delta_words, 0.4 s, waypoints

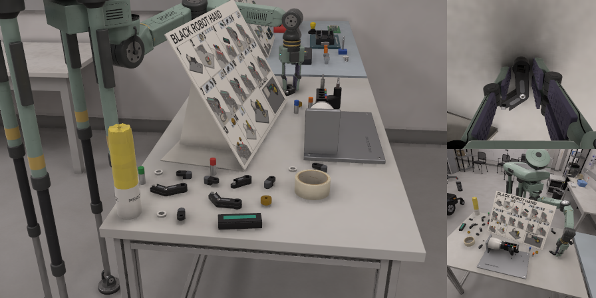R 241 587 1810, 0 100 0, 99 0 16, 30. Base. Camera 609, -1 43 90, 100 2 0

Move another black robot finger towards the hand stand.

R left 4 up 21 cw 1 B500500500
